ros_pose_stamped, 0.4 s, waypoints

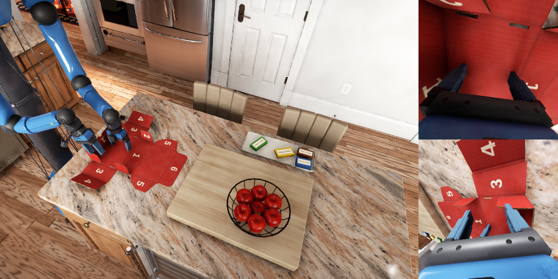R 492 -124 112, 42 0 -91, -91 0 -42, 72. L 510 18 15, 0 0 -100, 100 0 0, 93. Base. Camera 1285 -668 1123, -23 63 -75, 92 38 4
right_pose: {position: {x: 0.4920, y: -0.1243, z: 0.1116}, orientation: {x: -0.692, y: 0.689, z: -0.150, w: 0.152}}
right_gripper: {position: 0.0718}
left_pose: {position: {x: 0.5100, y: 0.0179, z: 0.0148}, orientation: {x: 0.705, y: 0.709, z: 0.000, w: 0.000}}
left_gripper: {position: 0.0934}
base: {forward: 0.0000, left: 0.0000, turn_left: 0.000}

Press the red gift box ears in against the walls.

right_pose: {position: {x: 0.4981, y: -0.1234, z: 0.1086}, orientation: {x: -0.692, y: 0.688, z: -0.151, w: 0.154}}
right_gripper: {position: 0.0687}
left_pose: {position: {x: 0.5095, y: 0.0179, z: 0.0047}, orientation: {x: 0.706, y: 0.709, z: -0.001, w: 0.000}}
left_gripper: {position: 0.0938}
